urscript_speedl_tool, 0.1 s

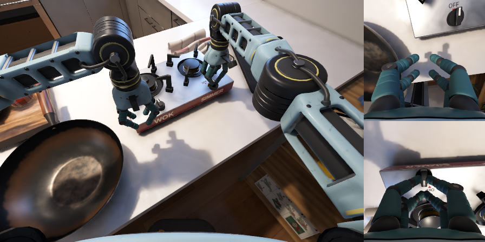R 118 440 507, -3 100 -4, -87 -4 -48, 5, tips 19 -11 130, 19 10 130, -19 4 131, -19 -5 130. L -116 381 274, 0 100 1, 94 0 35, 19, tips 19 18 131, 19 -18 131, -19 -18 131, -19 17 131. Base. Head 0 55. Camera 526, 0 82 57, 100 0 0

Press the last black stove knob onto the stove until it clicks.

speedl(in_tool([-0.001, -0.005, -0.010, 0.00, 0.00, 0.00]), a=5) # right
rq_move(255) # right
set_thumb([0.000, 0.000, 0.000]) # right
set_index([0.000, 0.000, 0.000]) # right
set_middle([0.000, 0.000, 0.000]) # right
set_ring([0.000, 0.000, 0.000]) # right
speedl(in_tool([0.000, 0.000, 0.000, 0.00, 0.00, 0.00]), a=5) # left
rq_move(212) # left
set_thumb([0.000, 0.000, 0.000]) # left
set_index([0.000, 0.000, 0.000]) # left
set_middle([0.000, 0.000, 0.000]) # left
set_ring([0.000, 0.000, 0.000]) # left
set_base([0.000, 0.000, 0.00])
set_head([0.00, 0.00])
